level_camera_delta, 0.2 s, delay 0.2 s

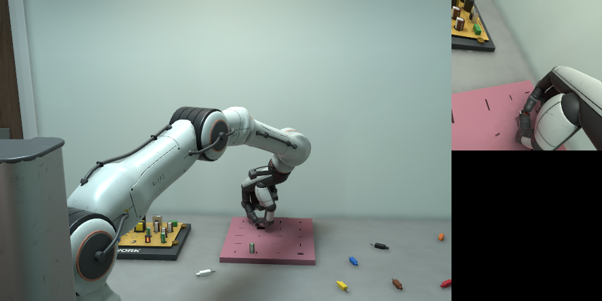R 83 567 1488, 3 100 5, -51 -2 86, 0, tips 25 50 156, 26 79 157, 9 63 94, -15 59 84, -31 58 76. Base. Camera 593, -1 23 97, 100 3 0

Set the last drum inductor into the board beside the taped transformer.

R513500456500516500500t500504499i501495498m500500500r500500500l501500500 B500500500
